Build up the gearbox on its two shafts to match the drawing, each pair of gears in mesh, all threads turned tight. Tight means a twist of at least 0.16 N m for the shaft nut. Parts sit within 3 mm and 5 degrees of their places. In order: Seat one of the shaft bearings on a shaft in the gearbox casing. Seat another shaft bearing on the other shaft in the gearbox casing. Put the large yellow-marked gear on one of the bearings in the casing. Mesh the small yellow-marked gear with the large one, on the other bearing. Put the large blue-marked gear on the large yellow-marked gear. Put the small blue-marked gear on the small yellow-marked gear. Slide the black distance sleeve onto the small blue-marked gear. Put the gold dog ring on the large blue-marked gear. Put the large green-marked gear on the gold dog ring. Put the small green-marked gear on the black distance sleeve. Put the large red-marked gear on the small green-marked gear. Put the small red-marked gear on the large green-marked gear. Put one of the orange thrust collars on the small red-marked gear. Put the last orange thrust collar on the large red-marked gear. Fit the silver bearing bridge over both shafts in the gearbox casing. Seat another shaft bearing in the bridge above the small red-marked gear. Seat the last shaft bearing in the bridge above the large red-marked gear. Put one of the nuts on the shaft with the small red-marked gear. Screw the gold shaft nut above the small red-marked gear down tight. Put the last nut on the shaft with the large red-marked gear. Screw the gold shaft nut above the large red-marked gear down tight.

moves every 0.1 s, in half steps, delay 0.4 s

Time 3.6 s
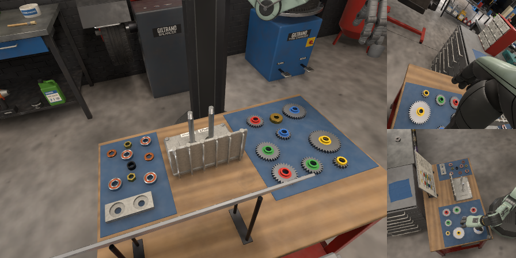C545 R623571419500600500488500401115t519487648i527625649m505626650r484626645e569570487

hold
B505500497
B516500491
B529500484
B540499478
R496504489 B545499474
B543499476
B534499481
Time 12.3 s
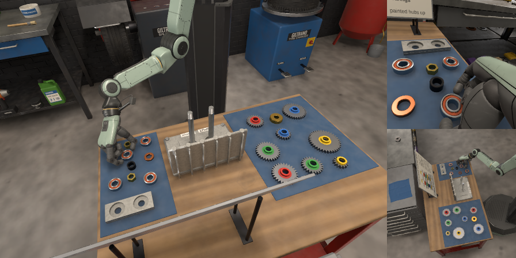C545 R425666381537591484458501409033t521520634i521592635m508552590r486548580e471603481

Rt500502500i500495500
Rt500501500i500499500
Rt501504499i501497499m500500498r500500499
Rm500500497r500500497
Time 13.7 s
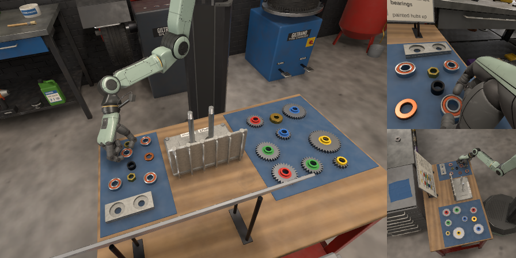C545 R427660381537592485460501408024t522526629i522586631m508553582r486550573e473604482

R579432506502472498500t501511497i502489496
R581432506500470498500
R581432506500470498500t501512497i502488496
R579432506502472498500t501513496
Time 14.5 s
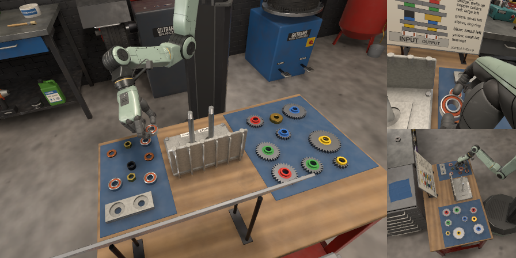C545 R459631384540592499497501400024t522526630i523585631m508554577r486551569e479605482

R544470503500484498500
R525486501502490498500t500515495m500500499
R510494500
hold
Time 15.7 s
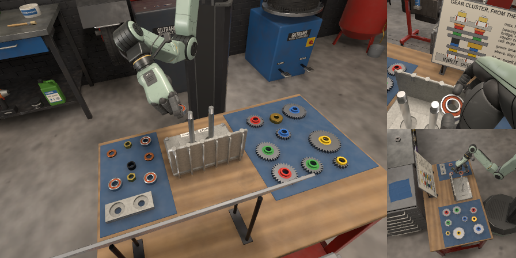C545 R483615387539591510522501402024t522526630i522585631m508554576r486551568e482604478

R504520501
R500518502
R500518500
R500520500
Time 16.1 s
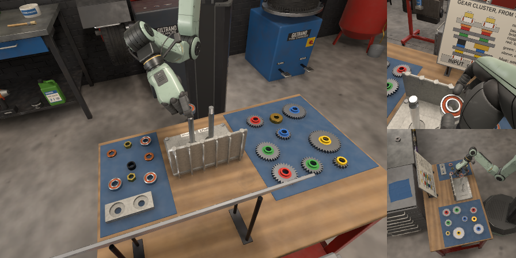C545 R489616388539592510522501402024t522526630i522585631m508554576r486551568e485605480

R500520500
R500522500
R500534500
R500548500
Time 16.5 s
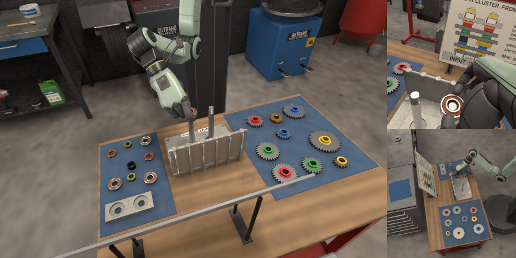C545 R489621388539591510522501402024t522526630i522585631m508554576r486551568e486606483

R500558500
R500560500
R500560500
R500560500
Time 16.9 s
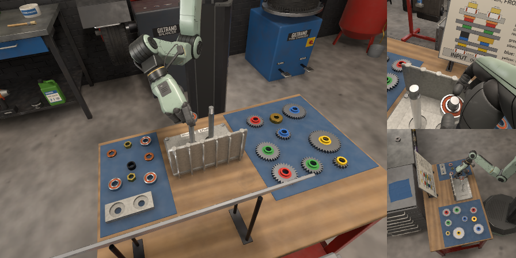C545 R489627388539591510522501402024t522526630i522585631m508554576r486551568e487607485

R500560500
R500560500
R500558500
R500552500
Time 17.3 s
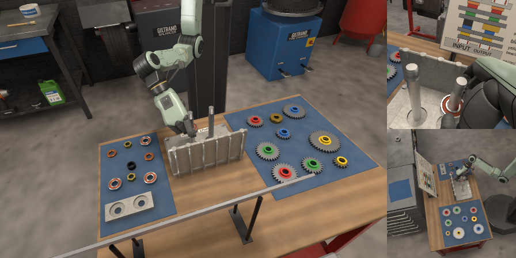C545 R489640388540591510522502403024t522526630i522585631m508554576r486551568e488607488

R500538500
R498522498
R498516500
R500514500
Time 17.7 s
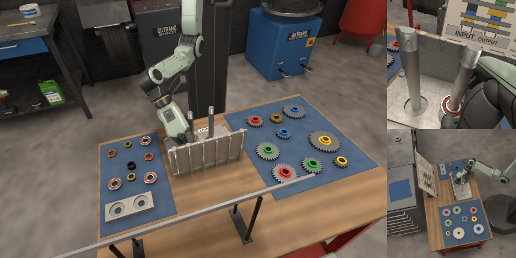C545 R489653388540591510522501403024t522526630i522585631m508554576r486551568e489608490

R500508498
hold
hold
Rt500508498i501493498
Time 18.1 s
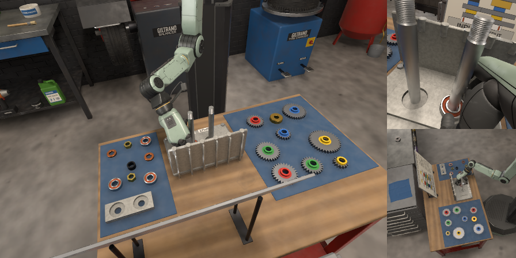C545 R489660388539591510522501402024t522526630i522585631m508554576r486551568e489608490

R500502500t499500500i500499500
Rt500499500i500501500
hold
R500500500t500498500i500502500
R500496500i500502500
R500492500t499495502i499505502m500500501r500500501
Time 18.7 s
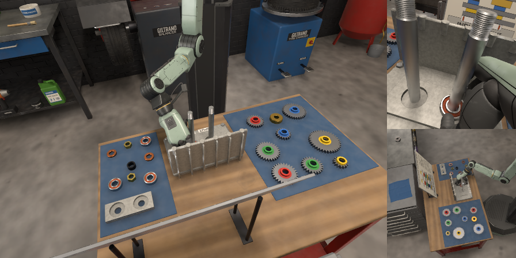C545 R489661388539591510522501402025t522525630i522585630m508554576r486551568e489608490

R496486501t498495504i499506505m500499506r500498505
R484482503500502500500i499505504m500498509r500499506
R466482505500504502500m500499509r500499507
R439486511499508504500t499500501m500500506r500499506
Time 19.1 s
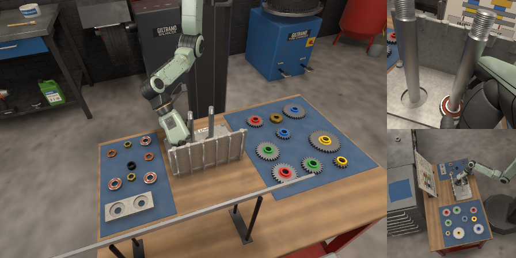C545 R489660388539591510522501402028t522524630i522587630m508554576r486551568e489608490

R415488515499510504500t500501500m500501504r500499505
R404492522501510504500r500499503
R401496523501512504500
R399500523499512504500m500500501
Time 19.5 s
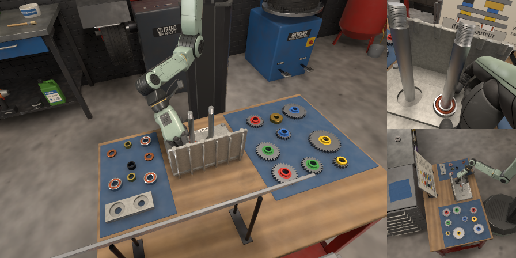C545 R481656389538592508518501402034t520519634i521593635m508552587r486549576e488608490

R399500523501512504500
R400500521501512504500
R406502519501510504500
R426502515501508504500
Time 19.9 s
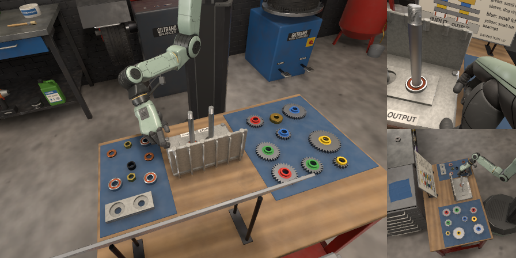C545 R462655393537593505511501401034t520520634i521593635m508553589r486548579e484607490

R449500511501506504500
R475500505
hold
hold
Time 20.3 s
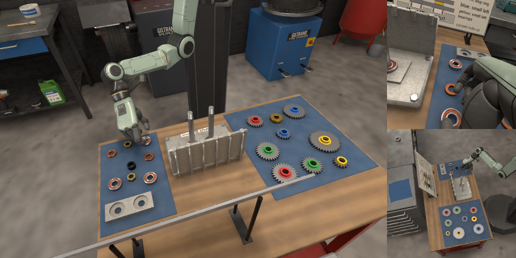C545 R439655398535594501502501400034t520520634i521593635m508552590r486548579e476606488

hold
R510512500
R520526500
R522536499
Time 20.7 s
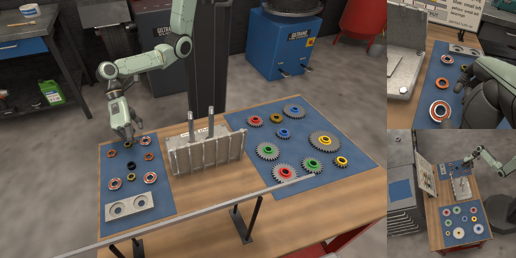C545 R436656399534594501500501400034t520520634i521593635m508552590r486548579e474605487

R516538501
R508532500
R502522500
R500510500
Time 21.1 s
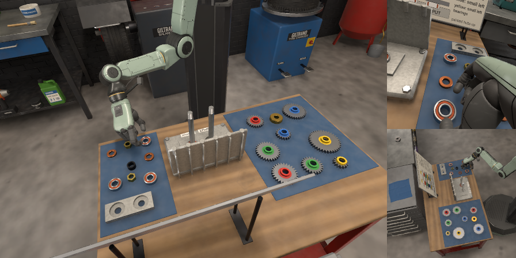C545 R439660399534594501500501400034t520520634i521593635m508552590r486548579e477606488

hold
hold
Rt502503495i501496496
R502502500t502505495i501495496
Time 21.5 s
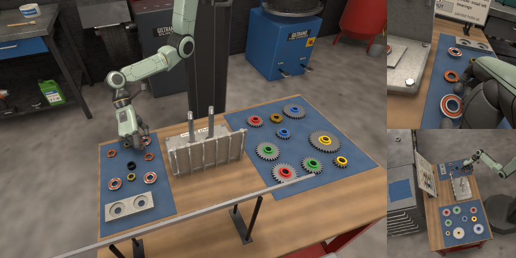C545 R440666399534594501500501400034t520520634i521593635m508552590r486548579e477606489

Ri500495497
Rt500503499i500496499
Ri501495500
Ri501495500
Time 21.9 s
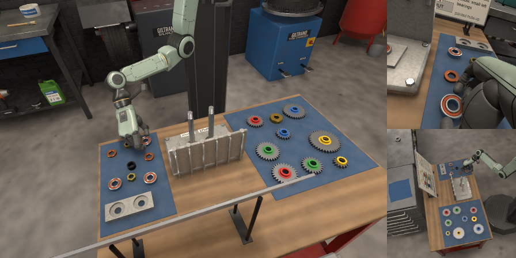C545 R441666399534594501500501400029t522523630i522589631m508552590r486548579e477606489

Rt500500501i501497499m500500499
Rt500501501i500497498m500500498r500500498
Rt500504498i500495498m500500497r500500497
Rm500500497
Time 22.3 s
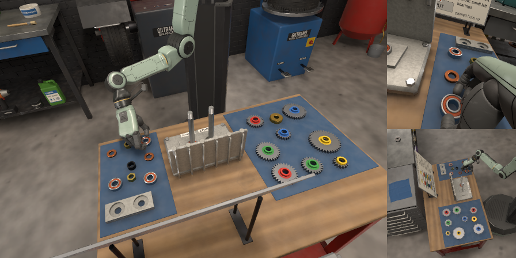C545 R441666399534594501500501400025t522525629i523585631m508552590r486548579e477606489

Rm500500497r500501498
Rt500504499i501494499r500501498
Rt500505498i501493498m500500497r500501498
Ri501492498m500500496r500500497
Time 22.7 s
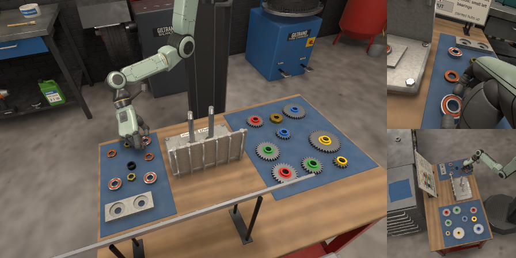C545 R441666399534594501500501400024t522526629i522585631m508553587r486548577e477606489

Rt500506498r500500497
Rt500507498i501491498m500500496r500501497
Rm500500496r500501497
Rt501508497i502490497r500501497
R500498500t501509497m500501498r500501497
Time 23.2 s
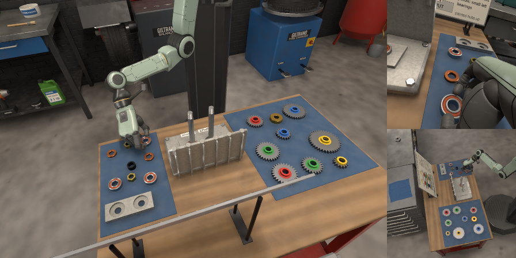C545 R441666399534594501500501400024t522526629i522585631m508553582r486549573e477606489

R500492500i502489496
R502482500t500510497
R504472501500502500500t500506498i501492498m500500499
R517460503500508500500
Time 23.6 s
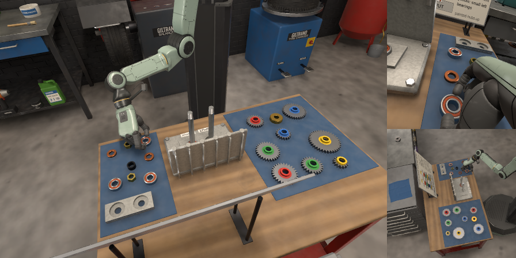C545 R441666399534594501500501400024t523526629i523585631m508553578r486551569e477606489

R535444503500514500500i501492497
R552434506500520500500t500508497i501491496
R563432507500524498500t500509497i501490496
R569434508500526498500t500510496i502488495
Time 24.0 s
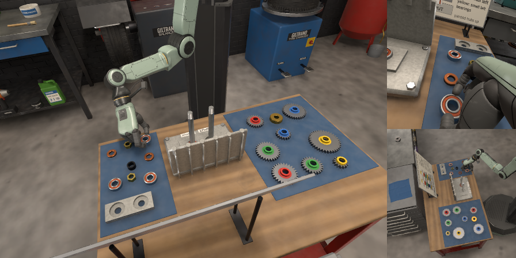C545 R441661399534594500499501400024t523526629i523585631m508554577r486551568e479607491

R571436510500528500500t500512496i502487495
R573436509500528498500t500513495i502486494
R573436509500526498500t500514495i502485494
R575438507502526498500
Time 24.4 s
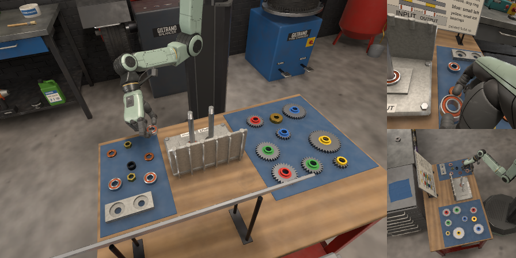C545 R452648400533594496485501401024t523526629i522585631m508554576r486551568e488609497

R577440505502526498500
R574444501500524498500
R571448500500522498500
R571454498500522498500
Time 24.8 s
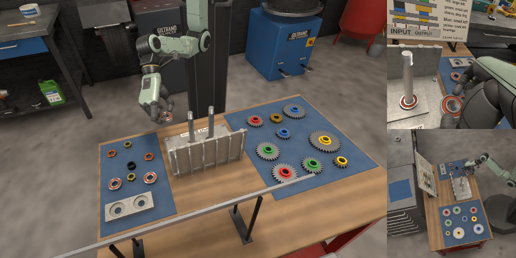C545 R468634401531594488464500407024t523526629i522585631m508554576r486551568e497610508

R570460492500522498500
R567468488502520498500
R555482489502514500500
R537494492500508500500
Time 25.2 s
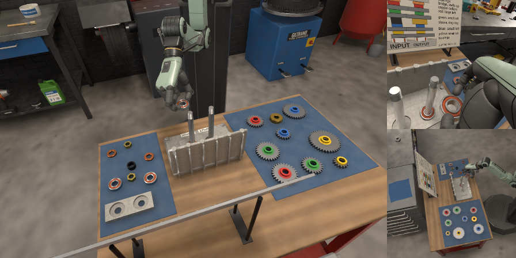C545 R486620402528594482444501417024t523526629i522585631m508554576r486551568e497609513

R518498496500504498500
hold
hold
R500500500
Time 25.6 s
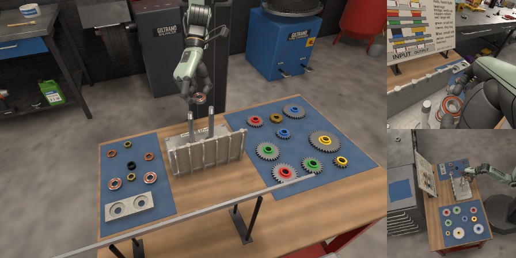C545 R499615399525594478433500425024t523526629i522585631m508554576r486551568e496610509

R504500497
R510500490
R518502480
R523504475
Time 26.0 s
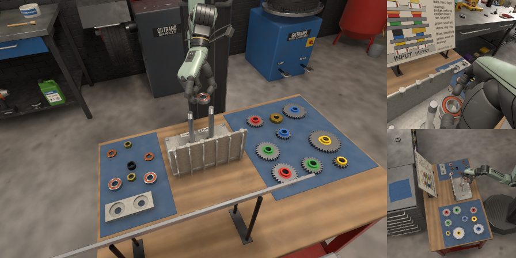C545 R500614399526594477432501426024t523526629i522585631m508554576r486551568e496610508

R523506475
R517512482
R511518492
R504520497
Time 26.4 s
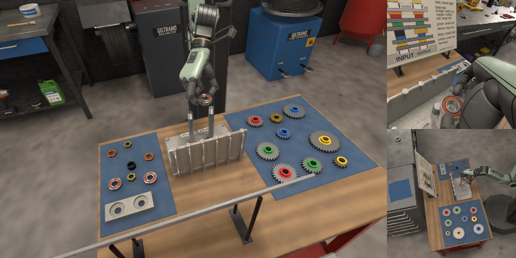C545 R503615396526594478432501426024t523526629i522585631m508554576r486551568e496610505

R500518500
R500518500
R500520500
R500520500
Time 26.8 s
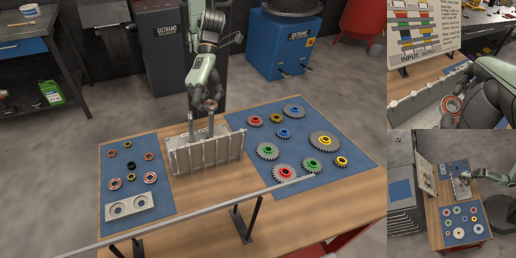C545 R507618393526594478433501426024t523526629i522585631m508554576r486551568e497610504

R500522500
R498534500
R498550500
R500560498
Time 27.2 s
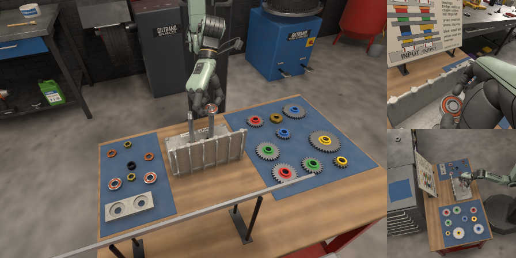C545 R507622393526594478433501426024t523526630i522584631m508554576r486551568e496610506

R500560498
R500560498
R500562498
R500560498
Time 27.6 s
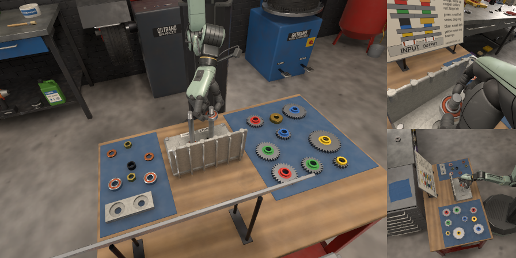C545 R507632393526594478433501426024t522526630i522584631m508554576r486551568e496610511

R500560498
R500560498
R500554498
R500538500
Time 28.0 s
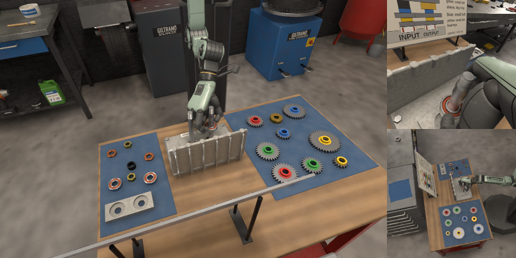C545 R507645393526594478433501426024t522526630i522584631m508554576r486551568e495609514

R500522498
R500516498
R500514498
hold
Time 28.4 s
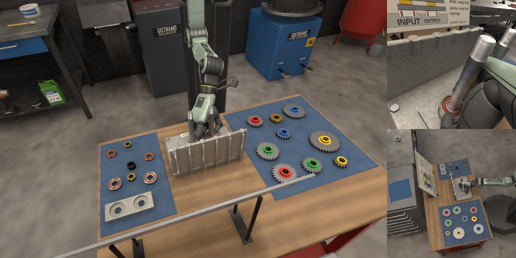C545 R507658393526594478433501426024t522526630i522584631m508554576r486551568e495609516

R500504500
hold
hold
Rt500507498i501492498
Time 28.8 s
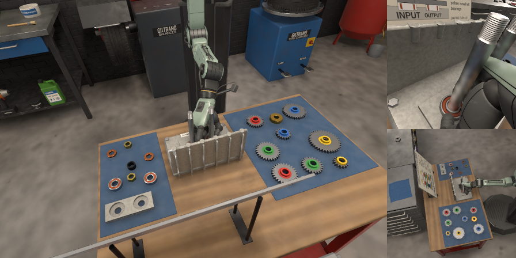C545 R507661393526594477433501426024t522525630i522584631m508554576r486551568e495609516

Rt500501500i500499500
R500502498t500499500i500501500
hold
Rt500498500i500502500
R500500500t500498500i500502500
R500494500t496494504i499505500m500500501r500500501
R500486502500502500500t496494505i498507504m500499506r500498505
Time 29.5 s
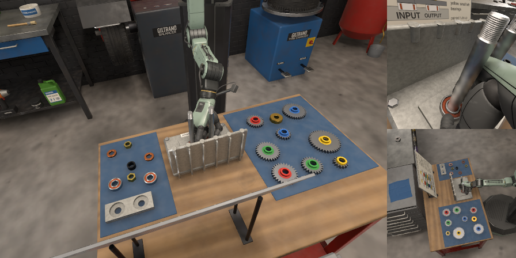C545 R507661393526594477433501426026t522524630i522585631m508554576r486551568e495609516

R502486510500508500500t499497503m500498509r500497508
R504488522500518500500t500500501m500499509r500498508
R508490531500526500500t502501500m500500507r500499506
R512492536500532500500t501501500
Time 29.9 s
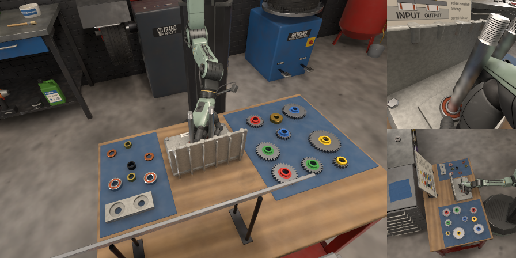C545 R507660393526594477432501426032t520520632i522589631m508553577r486551569e495609516

R510492539500534500500r500500502
R512492540500536498500
R521492541500536498500m500500501
R528490539500532498500
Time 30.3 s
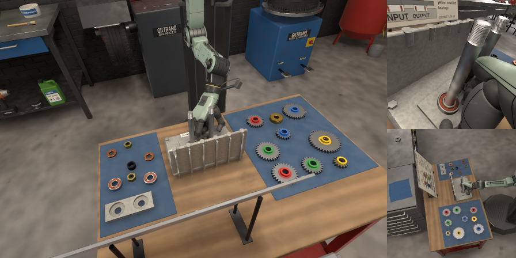C545 R508657399521594472420501440034t521519634i521593635m508552588r486548579e493609518

R542490526500518498500
R557492511500500500500
R570494494500482500500
R579496479500468498500
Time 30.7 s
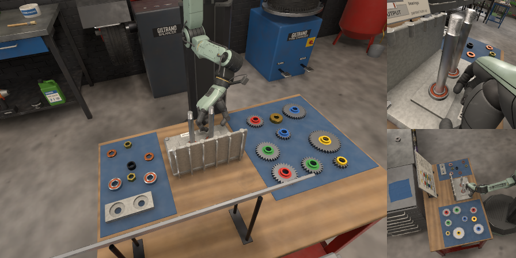C545 R512655407514593466407501464034t521519634i521593635m508552589r486548579e491609517

R587498474500464498500
R588500474500462498500
R593502475500462498500
R597502476500464498500
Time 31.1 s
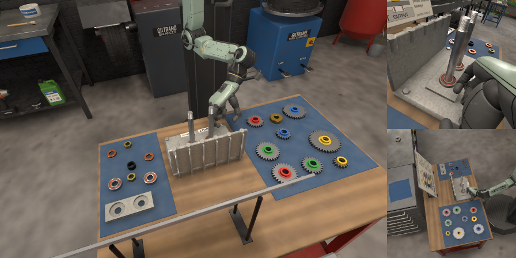C545 R527653407518593467411500454034t521519634i521593635m508552590r486548579e492609513

R602502479499466496500
R602502481499468496500
R603502483500470498500
R603502485500470498500
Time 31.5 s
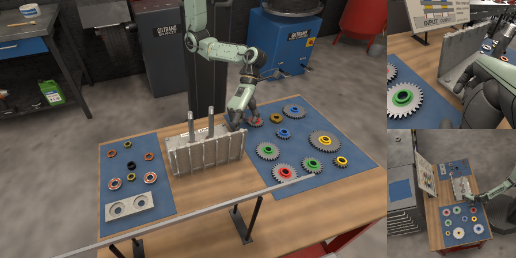C545 R548654401526593472427500432034t521519634i521593635m508552590r486548579e497610506

R603502485500472498500
R603500487500474498500
R604500489499474496500
R604500489499472496500
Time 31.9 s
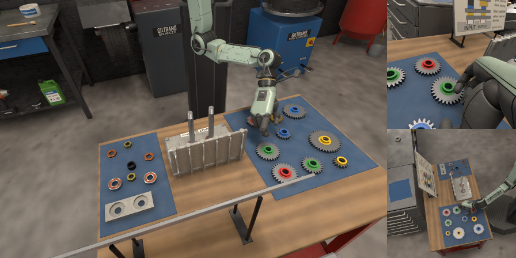C545 R568654398532592478442501419034t521519634i521593635m508552590r486548579e503609500

R600500488500472498500
R593500487500474498500
R573498489500478498500
R547498492500484498500
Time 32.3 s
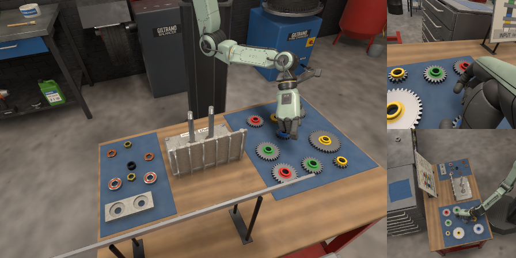C545 R594655395537592485462501408034t521519634i521593635m508552590r486548579e516606490

R522498496500490498500
R506498499
hold
hold
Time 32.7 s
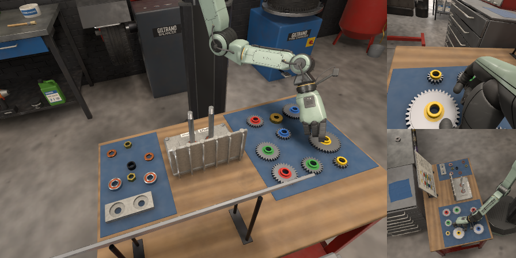C545 R609655394539592491476501403034t521519634i521593635m508552590r486548579e524603485

R508510498t501502497i501498497
R516518497t501505494i501495495
R518522496t501505495i501495496
R517524494i501496499
